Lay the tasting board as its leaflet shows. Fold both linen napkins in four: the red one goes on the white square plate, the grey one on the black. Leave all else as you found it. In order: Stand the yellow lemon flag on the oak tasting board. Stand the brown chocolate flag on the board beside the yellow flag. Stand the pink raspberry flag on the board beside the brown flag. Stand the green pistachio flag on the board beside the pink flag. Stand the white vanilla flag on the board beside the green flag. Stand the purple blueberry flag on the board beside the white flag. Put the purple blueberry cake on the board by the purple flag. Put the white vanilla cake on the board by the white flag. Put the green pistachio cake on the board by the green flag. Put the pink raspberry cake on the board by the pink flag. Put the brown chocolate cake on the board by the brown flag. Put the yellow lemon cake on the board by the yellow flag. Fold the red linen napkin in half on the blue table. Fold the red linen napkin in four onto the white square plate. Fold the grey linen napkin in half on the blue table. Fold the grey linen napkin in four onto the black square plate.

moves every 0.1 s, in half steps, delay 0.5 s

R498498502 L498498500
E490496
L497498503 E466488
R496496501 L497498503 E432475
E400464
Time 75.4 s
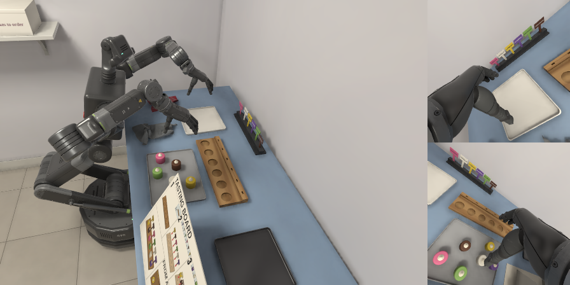C541 R477676467500600500598500522096t515488623i521606624m504606625r487607622l472604602e397651412 L494689562500600500402500478096t515512623i521394624m504394625r487393622l472396602e443658629

E378456
E374454
E386458
E414468
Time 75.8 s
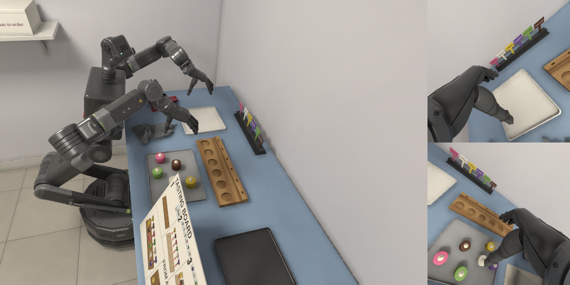C541 R477677467500600500598500522096t515488623i521606624m504606625r487607622l472604602e397651412 L494689562500600500402500478096t515512623i521394624m504394625r487393622l472396602e443658629

hold
hold
hold
hold
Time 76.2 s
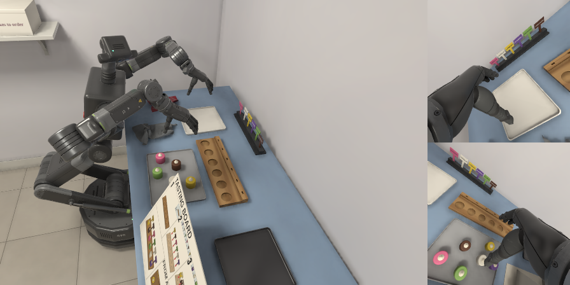C541 R477676467500600500598500522096t515488623i521606624m504606625r487607622l472604602e397651412 L494689562500600500402500478096t515512623i521394624m504394625r487393622l472396602e443658629

hold
hold
hold
E503501
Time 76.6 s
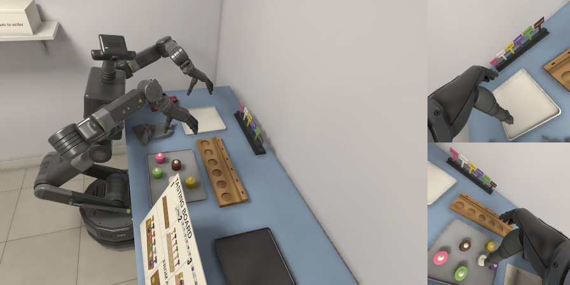C541 R477676467500600500598500522096t515488623i521606624m504606625r487607622l472604602e397651412 L494689562500600500402500478096t515512623i521394624m504394625r487393622l472396602e443658629

E518502
E542505
E572508
E602511
E628514
E649517
E662518
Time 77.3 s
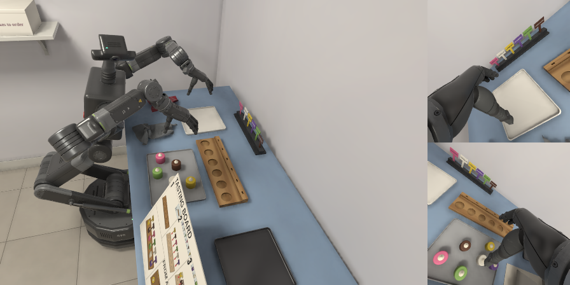C541 R477676467500600500598500522096t515488623i521606624m504606625r487607622l472604602e397651412 L494689562500600500402500478096t515512623i521394624m504394625r487393622l472396602e443658629

E670519
E670519
E663518
E649516
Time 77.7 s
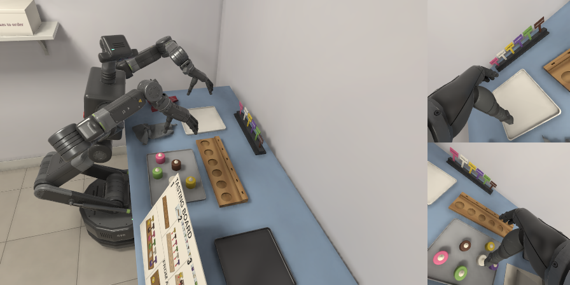C541 R477676467500600500598500522096t515488623i521606624m504606625r487607622l472604602e397651412 L494689562500600500402500478096t515512623i521394624m504394625r487393622l472396602e443658629

E628514
E600511
E569508
hold
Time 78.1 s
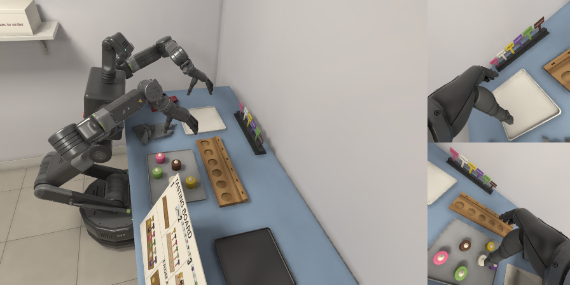C541 R477676467500600500598500522096t515488623i521606624m504606625r487607622l472604602e397651412 L494689562500600500402500478096t515512623i521394624m504394625r487393622l472396602e443658629

hold
hold
hold
hold
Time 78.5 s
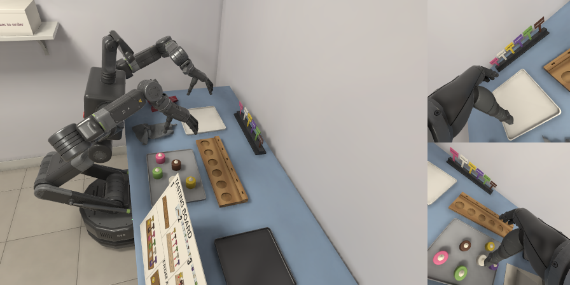C541 R477676467500600500598500522096t515488623i521606624m504606625r487607622l472604602e397651412 L494689562500600500402500478096t515512623i521394624m504394625r487393622l472396602e443658629

hold
hold
E495499
E477494
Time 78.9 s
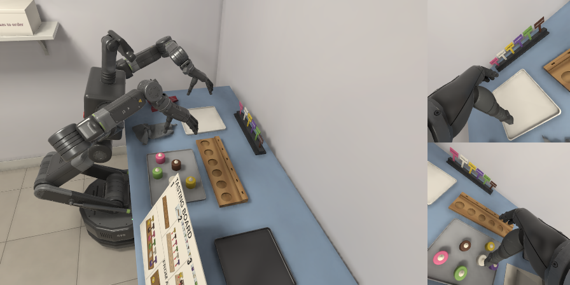C541 R477676467500600500598500522096t515488623i521606624m504606625r487607622l472604602e397651412 L494689562500600500402500478096t515512623i521394624m504394625r487393622l472396602e443658629

E447485
E412476
E381467
E361462
E354460
E359462
E377466
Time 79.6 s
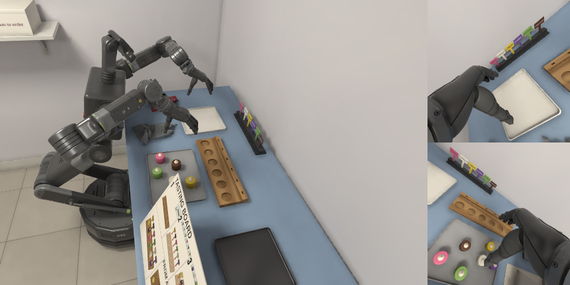C541 R477676467500600500598500522096t515488623i521606624m504606625r487607622l472604602e397651412 L494689562500600500402500478096t515512623i521394624m504394625r487393622l472396602e443658629

E407475
E443484
hold
hold
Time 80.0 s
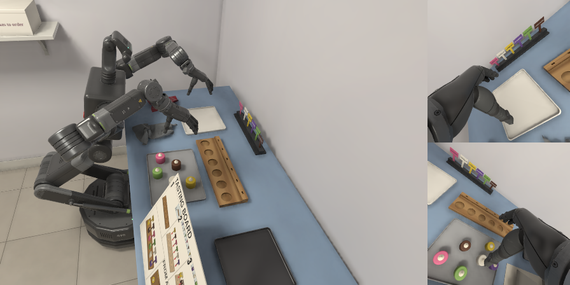C541 R477676467500600500598500522096t515488623i521606624m504606625r487607622l472604602e397651412 L494689562500600500402500478096t515512623i521394624m504394625r487393622l472396602e443658629

hold
hold
hold
hold
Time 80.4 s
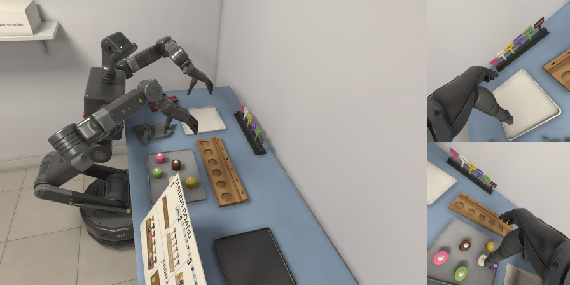C541 R477676467500600500598500522096t515488623i521606624m504606625r487607622l472604602e397651412 L494689562500600500402500478096t515512623i521394624m504394625r487393622l472396602e443658629

hold
B495498500
B486493500
B475488500
B465483500
B456479499
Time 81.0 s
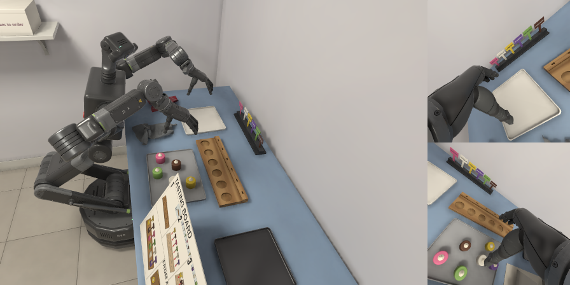C541 R477676467500600500598500522096t515488623i521606624m504606625r487607622l472604602e397651412 L494689562500600500402500478096t515512623i521394624m504394625r487393622l472396602e443658629

B449476499
B444474499
B440472500
B439471500
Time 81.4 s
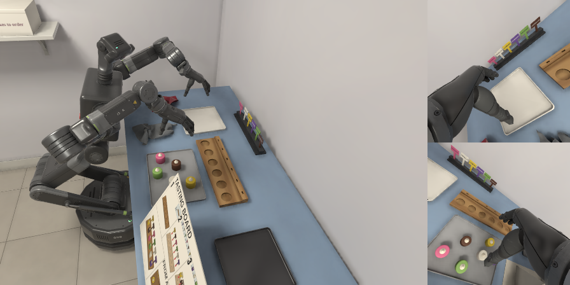C541 R471676463499600500598501522096t515488623i521606624m504606625r487607622l472604602e392651409 L488689557500600500402500478096t515512623i521394624m504394625r487393622l472396602e438658626

R499498503 B438470499
B440471499
B443473499
B449476500
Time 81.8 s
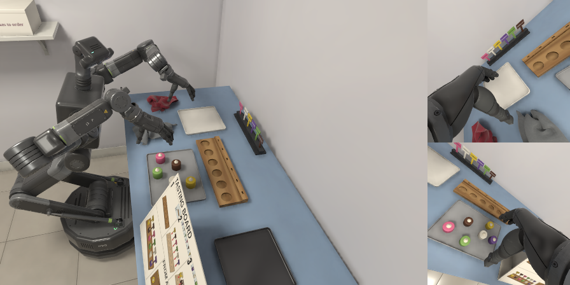C541 R452676447500600500598500522096t515488623i521606624m504606625r487607622l472604602e374651394 L469689542500600500402500478096t515512623i521394624m504394625r487393622l472396602e420658611

B456480500
B464483500
B474488499
B485493500
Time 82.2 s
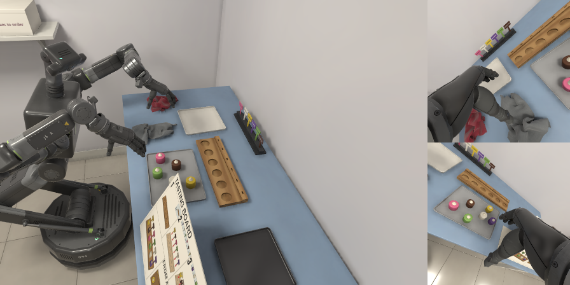C541 R429676429500600500598500522096t515488623i521606624m504606625r487607622l472604602e351651377 L446689524500600500402500478096t515512623i521394624m504394625r487393622l472396602e398658594

B494496500
B499494500
B501487500
B501477500
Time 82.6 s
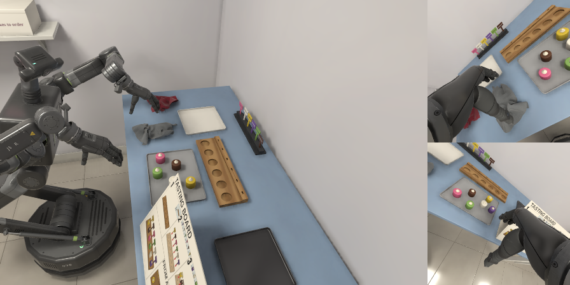C541 R413676417500600500598500522096t515488623i521606624m504606625r487607622l472604602e335651364 L430688512500600500402500478096t515512623i521394624m504394625r487393622l472396602e381659581

B500468500
B500460500
B500454500
B500448500
